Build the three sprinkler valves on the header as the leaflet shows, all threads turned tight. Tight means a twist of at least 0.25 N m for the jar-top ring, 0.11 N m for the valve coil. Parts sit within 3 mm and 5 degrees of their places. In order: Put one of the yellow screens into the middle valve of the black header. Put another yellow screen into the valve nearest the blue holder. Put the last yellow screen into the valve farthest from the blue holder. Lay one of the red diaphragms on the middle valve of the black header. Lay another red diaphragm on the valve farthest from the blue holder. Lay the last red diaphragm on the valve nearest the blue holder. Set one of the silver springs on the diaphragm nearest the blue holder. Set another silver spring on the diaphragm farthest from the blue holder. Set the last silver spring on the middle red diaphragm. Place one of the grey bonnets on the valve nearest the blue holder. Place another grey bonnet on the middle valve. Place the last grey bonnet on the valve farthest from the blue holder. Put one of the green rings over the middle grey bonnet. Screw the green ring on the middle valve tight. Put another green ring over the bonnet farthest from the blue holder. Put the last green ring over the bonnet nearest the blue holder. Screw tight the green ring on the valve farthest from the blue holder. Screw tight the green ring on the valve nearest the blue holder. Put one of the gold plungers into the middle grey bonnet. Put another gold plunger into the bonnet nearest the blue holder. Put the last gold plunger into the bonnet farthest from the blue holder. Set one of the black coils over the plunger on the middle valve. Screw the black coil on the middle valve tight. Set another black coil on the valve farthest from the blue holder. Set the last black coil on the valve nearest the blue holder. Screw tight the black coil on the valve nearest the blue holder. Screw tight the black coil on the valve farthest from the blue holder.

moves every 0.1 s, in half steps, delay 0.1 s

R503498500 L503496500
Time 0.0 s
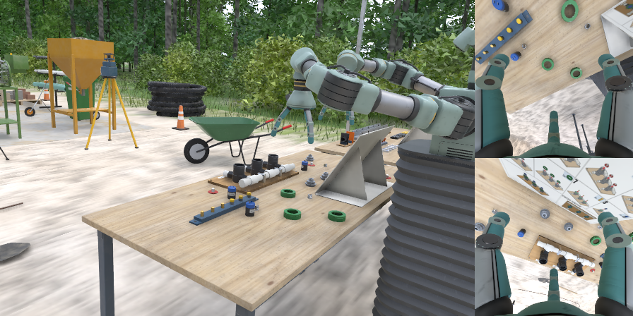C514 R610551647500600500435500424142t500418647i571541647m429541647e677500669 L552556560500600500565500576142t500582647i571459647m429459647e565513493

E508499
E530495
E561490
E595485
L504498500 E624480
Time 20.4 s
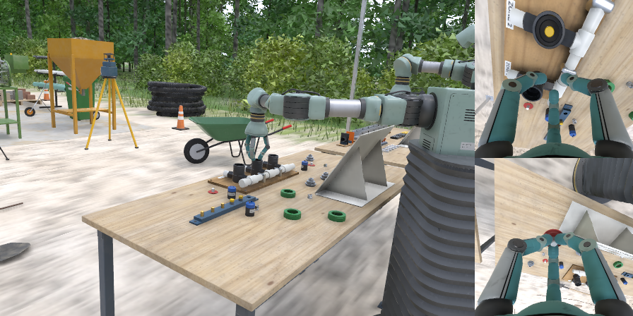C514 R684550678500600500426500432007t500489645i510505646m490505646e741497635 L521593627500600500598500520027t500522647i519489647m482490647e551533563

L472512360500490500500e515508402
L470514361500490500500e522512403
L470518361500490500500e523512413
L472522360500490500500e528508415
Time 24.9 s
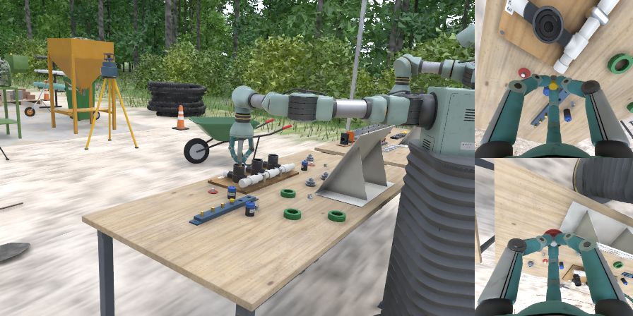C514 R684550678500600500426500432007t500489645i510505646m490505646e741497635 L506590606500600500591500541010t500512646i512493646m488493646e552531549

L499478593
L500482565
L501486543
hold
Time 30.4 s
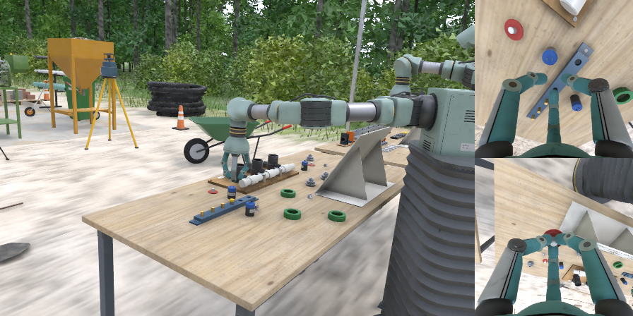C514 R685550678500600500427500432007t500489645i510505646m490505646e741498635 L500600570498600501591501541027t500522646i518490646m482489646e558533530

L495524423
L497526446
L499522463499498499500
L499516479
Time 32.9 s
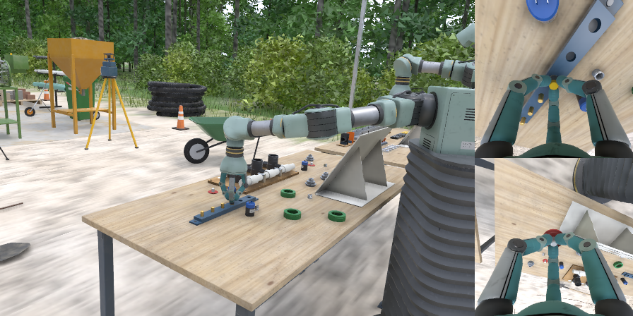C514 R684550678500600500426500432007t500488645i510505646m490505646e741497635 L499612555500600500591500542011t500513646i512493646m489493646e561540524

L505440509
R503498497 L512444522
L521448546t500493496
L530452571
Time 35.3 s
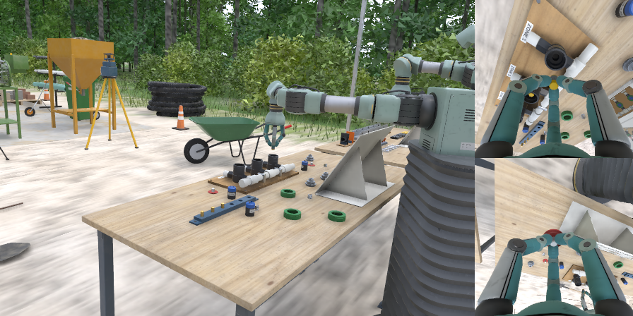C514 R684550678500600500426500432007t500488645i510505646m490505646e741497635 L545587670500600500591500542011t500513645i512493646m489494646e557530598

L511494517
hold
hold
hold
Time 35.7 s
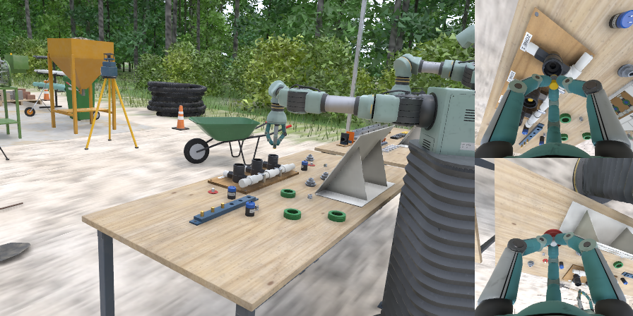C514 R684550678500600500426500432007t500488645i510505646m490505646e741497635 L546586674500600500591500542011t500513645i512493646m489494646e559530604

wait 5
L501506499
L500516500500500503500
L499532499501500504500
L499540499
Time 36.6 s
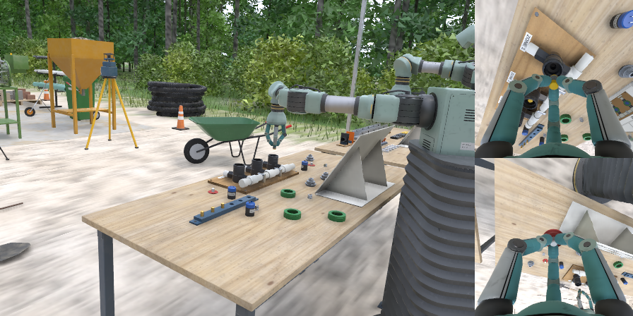C514 R684550678500600500426500432007t500488645i510505646m490505646e741497635 L546588674500600500591500542011t500513645i512493646m489494646e559531604

L500540497
L503534497
L503526497
L503520497e504502507
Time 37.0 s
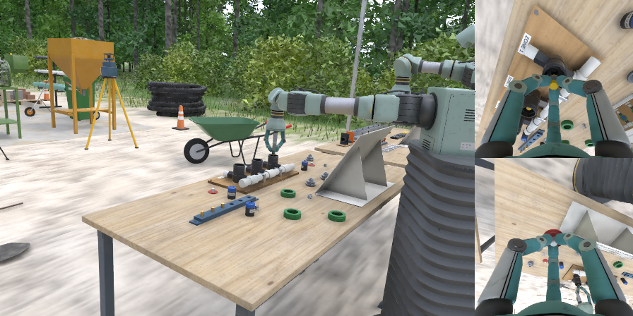C514 R684550678500600500426500432007t500488645i510505646m490505646e741497635 L546595674498600501591501542011t500513645i512493646m489494646e559533603

L503512497
L503506497
hold
hold
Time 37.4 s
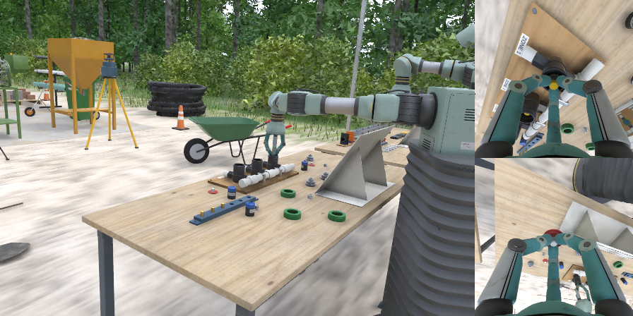C514 R684550678500600500426500432007t500488645i510505646m490505646e741497635 L546598674498600501591501542011t500513645i512493646m489494646e559533604

hold
Lt500495498i493505496m507505496
Lt500498499i498502499m502502499
Lt500499500i499500500m501500500
Lt500499500i499500500m501500500
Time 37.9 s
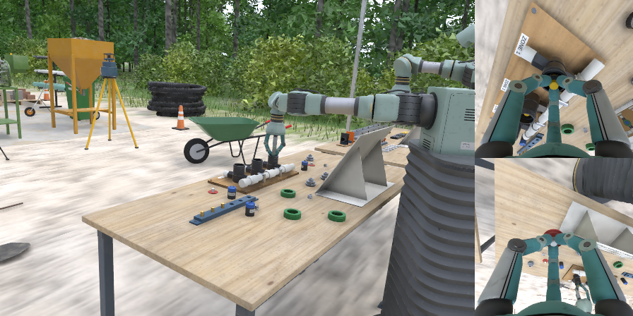C514 R684550678500600500426500432007t500488645i510505646m490505646e741497635 L546599674498600501591501542011t500514646i512494646m489494646e559533604

Lt500500499i500500499m500500499
Lt500501499i501499499m499499499
Lt500506500i505497500m494496500
Lt500507500i506496500m493496500
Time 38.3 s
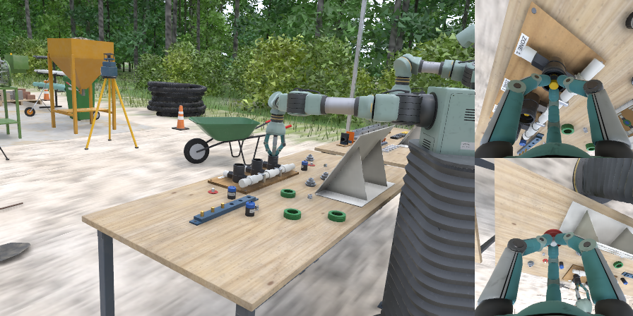C514 R684550678500600500426500432007t500488645i510505646m490505646e741497635 L546599674498600501591501542014t500515646i513493646m488493646e559533604

Lt500508501i505497501m492496501
Lt500508501i504497501m492496501
L503498497t500508503i504498502m493496502
L503496497t500507502i503498501
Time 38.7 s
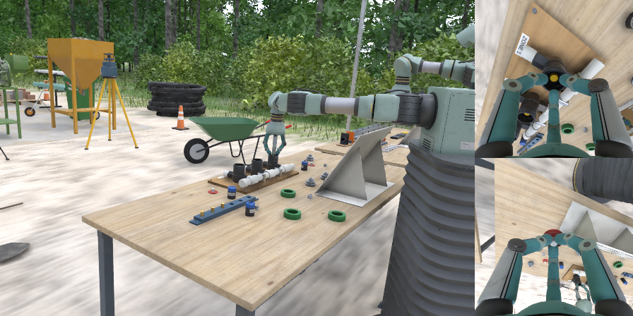C514 R684550678500600500426500432007t500488645i510505646m490505646e741497635 L546598674498600501591501542023t500519644i517490645m483490645e559533604

L503494497t500500501i496502499m503502500
L503488497t500493498i489506495m510506496
L503480497t500487495i484509492m516509492
L503464497t500490496i489507494m512507494
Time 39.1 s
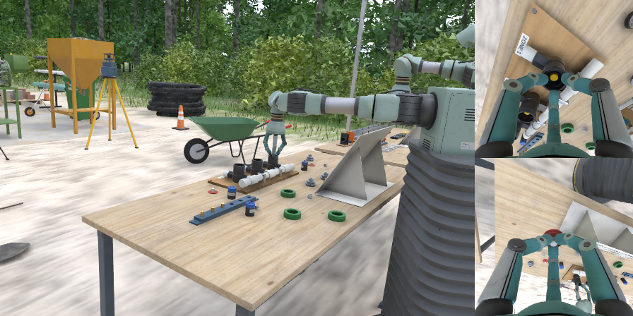C514 R684550678500600500426500432007t500488645i510505646m490505646e741497635 L546598674498600501591501542020t500520645i514492644m484491645e559533604

L502452496t500494498i494504497m507504497
L503438497t500509505i511493507m489493507
L500434497499500499500
L501432499m491494505
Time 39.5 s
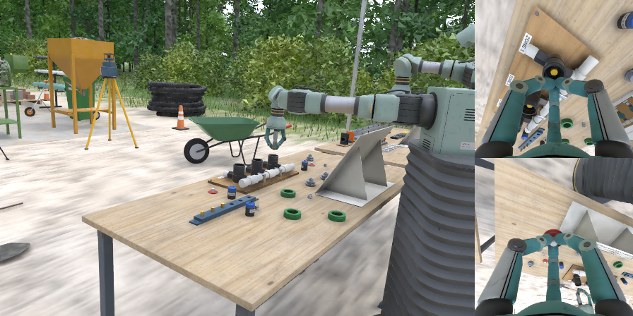C514 R684550678500600500426500432007t500488645i510505646m490505646e741497635 L546591674498600501591501542005t500513643i508496642m492496642e559531603

L501434499t500502501
L503444497499500499500i502499500
L503454497
L503472497
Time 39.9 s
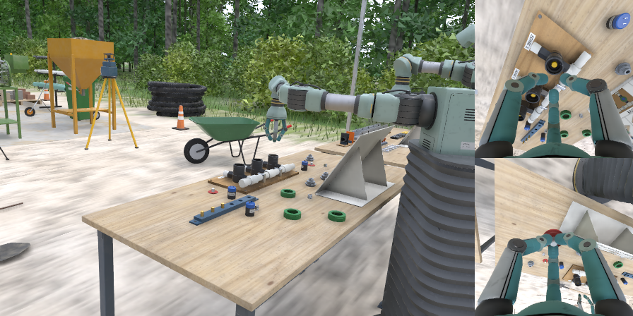C514 R684550678500600500426500432007t500488645i510505646m490505646e741497635 L546580674499600500591500542024t500520647i517490647m483490647e559527604

hold
hold
hold
hold
B497502505
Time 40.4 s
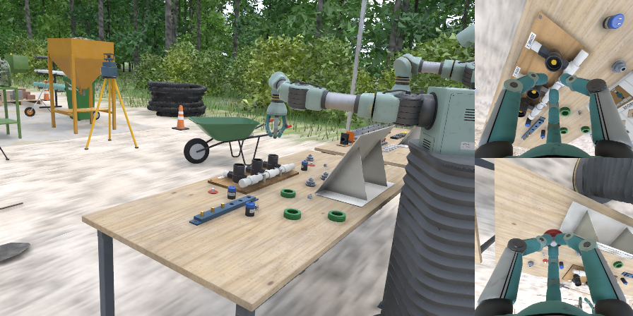C514 R684550678500600500426500432007t500488645i510505646m490505646e741497635 L546577674500600500591500542024t500520647i518490647m483490647e560526605

B493506513
B487511523
B482516532
B477520542
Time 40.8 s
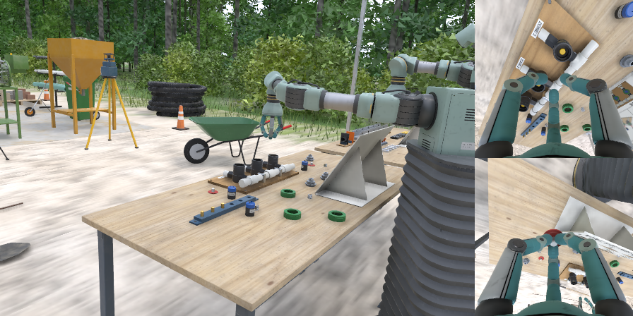C514 R676550675500600500430500429007t500488645i510505646m490505646e735497634 L537577665499600500589501546024t500520647i518490647m483490647e555526598

B472523550
B467526558
B464529564
B461532570
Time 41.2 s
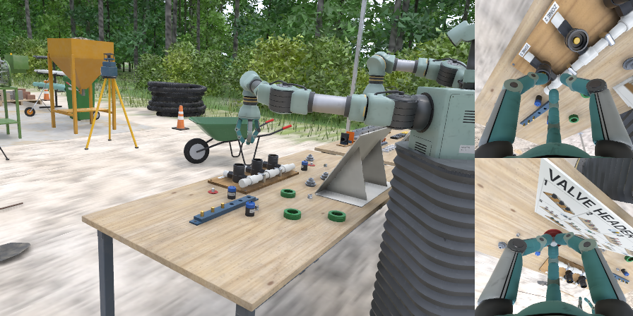C514 R645550659500600500441500419007t500488645i510505646m490505646e712497629 L509577628500600500581501559024t500520647i518490647m483490647e539526567

B457534576
B454536580
B453537583
B452537584
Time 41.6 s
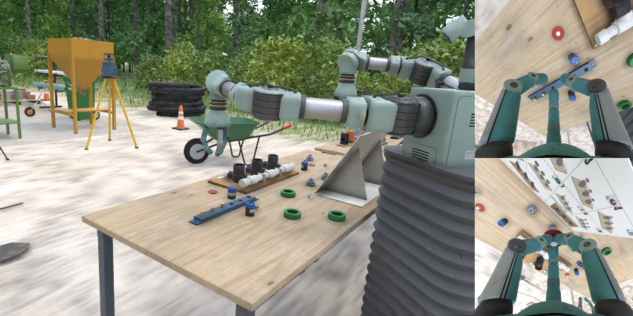C514 R604550629501600500461500408007t500488645i510505646m490505646e678497615 L479578568500600500566500575024t500520647i518490647m483490647e523526518

R510496499501500502500 B451537584
B452537584
B453536582
B455535579
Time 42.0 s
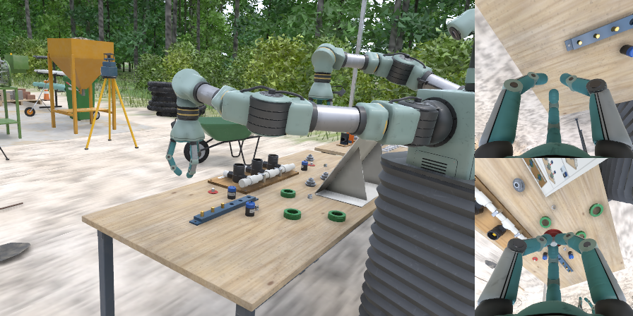C514 R571550586500600500484500401007t500488645i510505646m490505646e646497591 L464577497500600500545500589024t500520647i518490647m483490647e518526458

B457533575
B460531570
B464529564
B468526557
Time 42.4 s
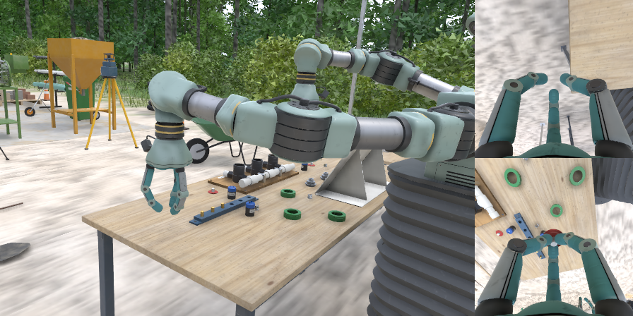C514 R550550542500600500506500400007t500488645i510505646m490505646e621497563 L465577433500600500525500597024t500520647i518490647m483490647e526526405

R506498503 B473522549
B478519540
B483515532
B488510522
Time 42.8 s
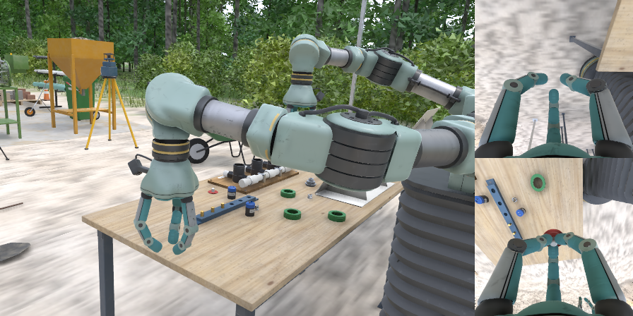C514 R542550513500600500519500402007t500488645i510505646m490505646e609497541 L473577393500600500512500599024t500520647i518490647m483490647e538526371

B493506512
hold
B500505500
B500511500
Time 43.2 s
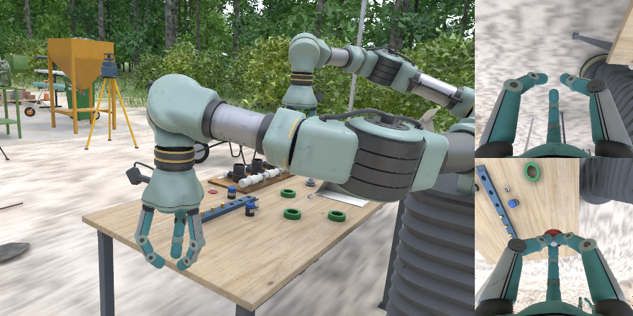C514 R541550506500600500522500403007t500488645i510505646m490505646e606497534 L475577384500600500509500600024t500520647i518490647m483490647e542526362

B499519500
B498526500
B498533500
B498538501
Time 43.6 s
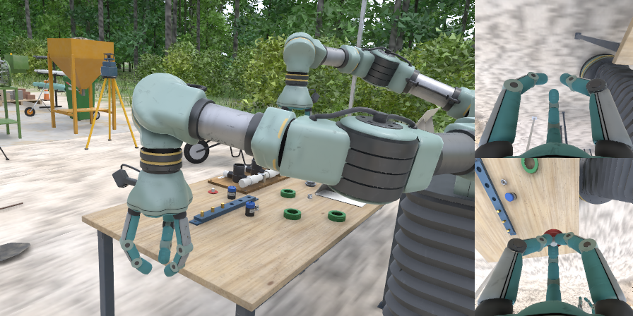C514 R536550499500600500522500403007t500488645i510505646m490505646e602497528 L470577377500600500509500600024t500520647i518490647m483490647e538526356

B498543501
B498547500
B498551500
B497554500
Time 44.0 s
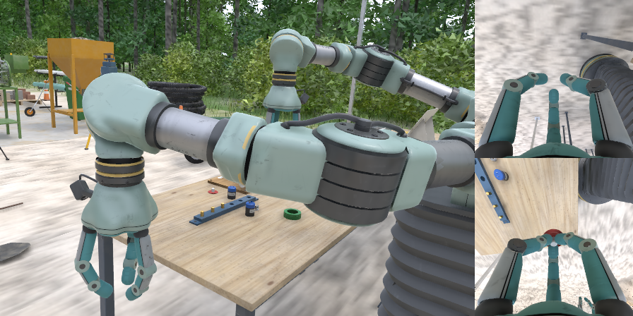C514 R525550484500600500522500403007t500488645i510505646m490505646e591497514 L459577362500600500509500600024t500520647i518490647m483490647e528526341

B497558501
B496560500
B496561501
L504496501 B497561500
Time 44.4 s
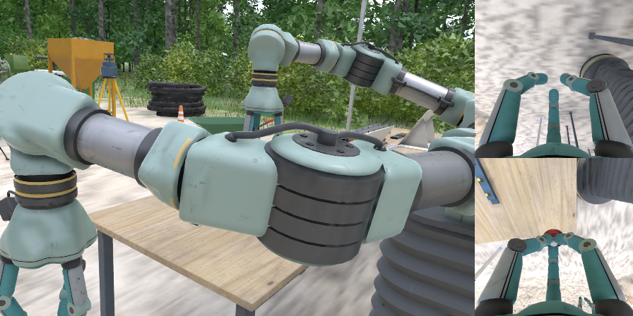C514 R511550463500600500523500403007t500488645i510505646m490505646e578497494 L446577341500600500509500600024t500520647i518490647m483490647e515526322

B497561501
B497559500
B497557500
B497555500
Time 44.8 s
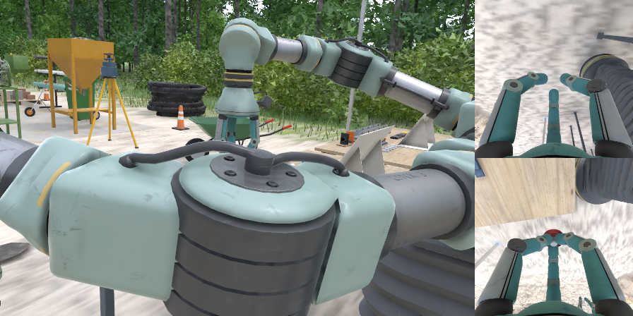C514 R496550443500600500523500403007t500488645i510505646m490505646e563497473 L431577320500600500509500600024t500520647i518490647m483490647e500526300

B497552501
B497547501
B498542501
B498537500
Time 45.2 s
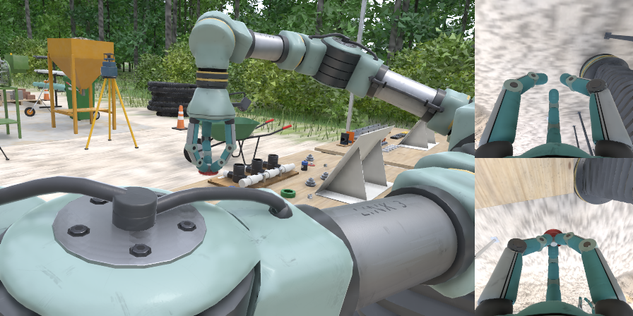C514 R484550425500600500523500403007t500488645i510505646m490505646e551497455 L419577302500600500508500600024t500520647i518490647m483490647e488526282

B499532500
B499526500
B499519500
B499512500
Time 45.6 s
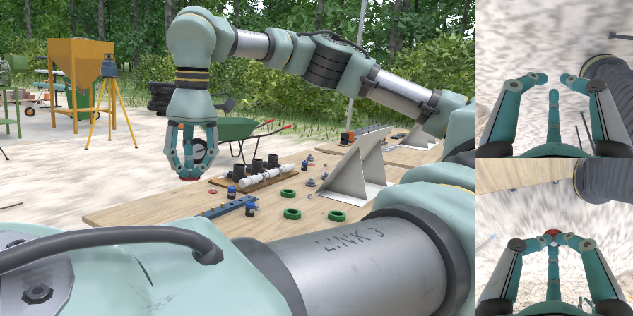C514 R477550415500600500523500403007t500488645i510505646m490505646e543497444 L412577292500600500508500600024t500520647i518490647m483490647e480526271

hold
B500503497
B500506491
B500511484
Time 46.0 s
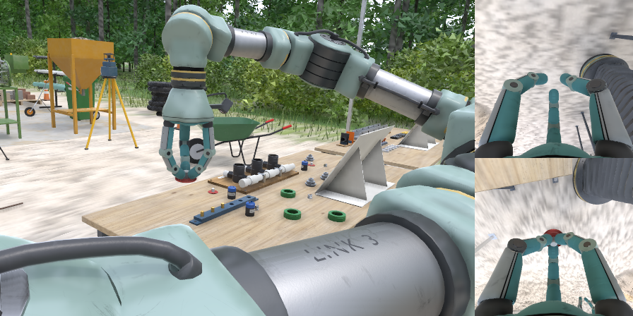C514 R476550414500600500522500403007t500488645i510505646m490505646e541497442 L411576291500600500509500600024t500520647i518490647m483490647e478526268

B500516477
B501522470
B501527464
B501531457
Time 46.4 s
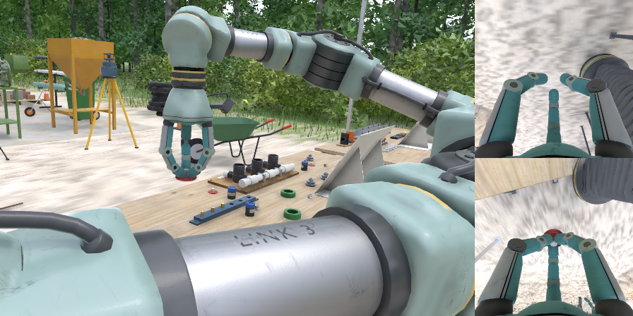C514 R476550416500600500515500401007t500488645i510505646m490505646e542497439 L401577299500600500516500599024t500520647i518490647m483490647e469526271

B501535451
B502539445
B503543440
B503546435
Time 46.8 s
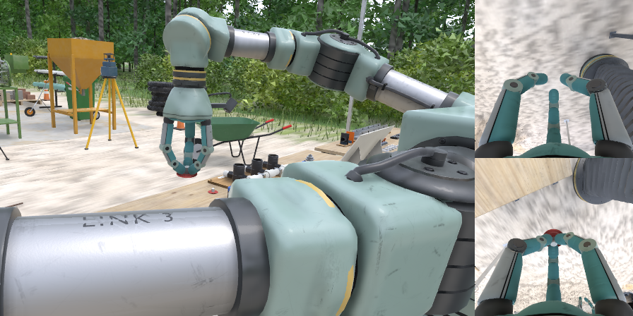C514 R476550422500600500500500400007t500488645i510505646m490505646e545497435 L385577317500600500530500595024t500520647i518490647m483490647e448526279

B503550430
B503553426
B504555422
B504557420
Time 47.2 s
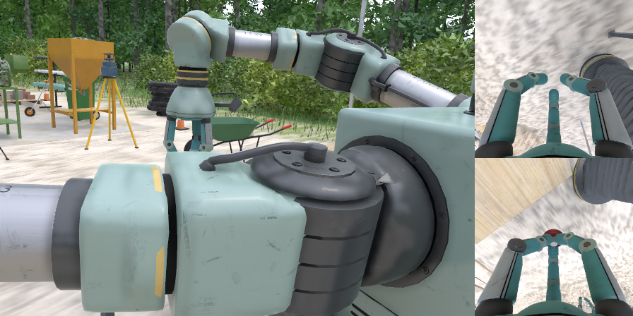C514 R476550429500600500480500402007t500488645i510505646m490505646e547497428 L366577345500600500549500587024t500520647i518490647m483490647e421526295

B505559417
B505561415
B505562413
B505562412
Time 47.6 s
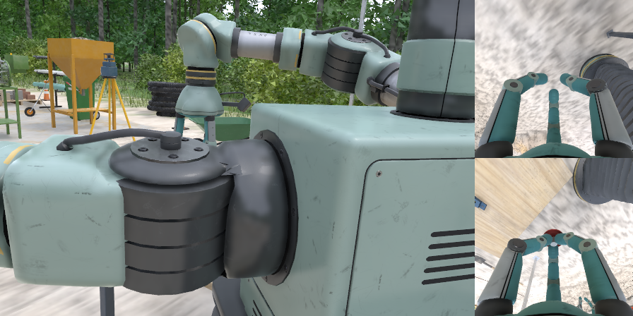C514 R480550438500600500457500410007t500488645i510505646m490505646e548497420 L352577383500600500569500572024t500520647i518490647m483490647e394526320

B505562412
B505562412
B505562413
B505561415
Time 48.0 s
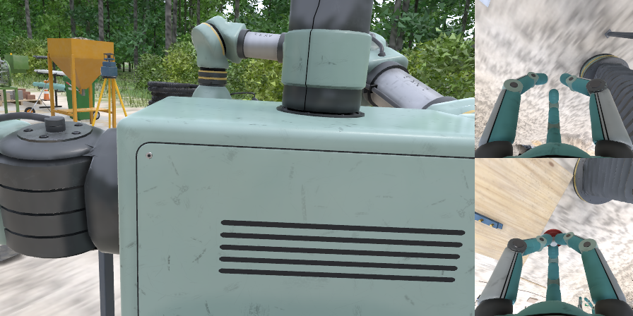C514 R486550446500600500435500424007t500488645i510505646m490505646e547497411 L348577425500600500585500552024t500520647i518490647m483490647e373526354

B504560417
B504558419
B504555422
B504552426
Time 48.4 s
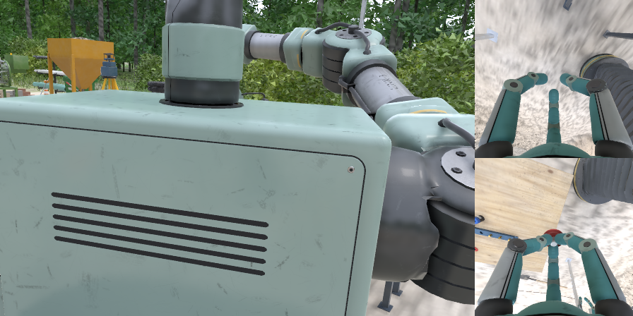C514 R492550452500600500419500442007t500488645i510505646m490505646e544497403 L354577465500600500595500530024t500520647i518490647m483490647e360526390

Ri486493492m515492491 B503550430
B503547434
B503543439
B502539445
